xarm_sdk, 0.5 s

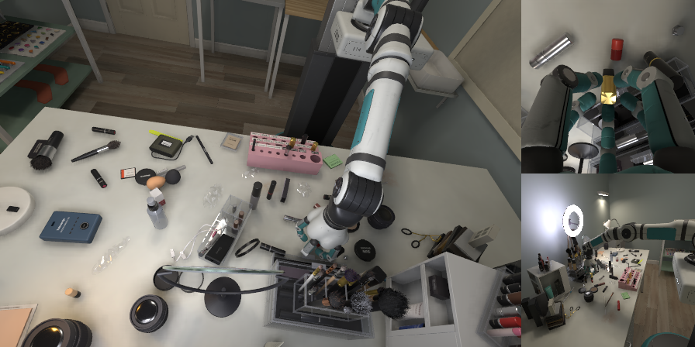R 778 -174 60, 0 0 -100, 99 -10 0, 33, tips 0 -24 146, 23 -7 146, 14 20 146, -15 20 146, -23 -8 146. Base. Camera 1022 -392 661, -60 8 -80, -5 99 14
arm.set_servo_cartesian([778.4, -173.7, 60.4, -179.9, -0.1, 84.2])
arm.set_gripper_position(179)
arm.move_thumb(0.0, -24.4, 146.5)
arm.move_index(23.2, -7.4, 146.3)
arm.move_middle(14.1, 20.2, 146.5)
arm.move_ring(-14.6, 20.0, 146.4)
arm.move_little(-23.2, -7.6, 146.2)
base.move(0.0, 0.0, 0.0)

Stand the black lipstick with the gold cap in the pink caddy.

arm.set_servo_cartesian([778.5, -173.9, 60.4, -179.9, -0.1, 84.2])
arm.set_gripper_position(88)
arm.move_thumb(0.0, -15.1, 146.5)
arm.move_index(16.2, -5.1, 146.5)
arm.move_middle(9.5, 13.1, 146.6)
arm.move_ring(-9.3, 12.9, 146.5)
arm.move_little(-16.1, -4.8, 146.3)
base.move(-0.1, -0.3, 0.0)
